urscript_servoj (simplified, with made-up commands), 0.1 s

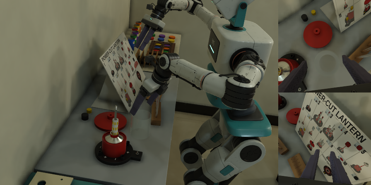R joints 113 68 -95 121 -84 68 18, 473 -212 241, 43 33 -84, 60 -80 0, 30. L joints 110 69 -108 125 -91 65 19, 444 227 143, 32 -24 -92, -61 -79 -1, 101. Torso joints 289. Base. Camera 475 1348 819, -1 -88 -48, -100 -3 7
right: servoj([1.9660, 1.1931, -1.6512, 2.1143, -1.4613, 1.1946, 0.3104])
right: rq_move(195)
left: servoj([1.9269, 1.2026, -1.8811, 2.1863, -1.5931, 1.1273, 0.3379])
left: rq_move(53)
set_torso([0.289])
set_base([0.000, 0.000, 0.0000])

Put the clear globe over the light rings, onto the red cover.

right: servoj([1.9654, 1.2177, -1.6457, 2.1132, -1.4507, 1.2100, 0.2833])
left: servoj([1.8986, 1.1946, -1.8918, 2.1962, -1.6272, 1.0990, 0.3607])
set_base([0.000, 0.000, 0.0003])
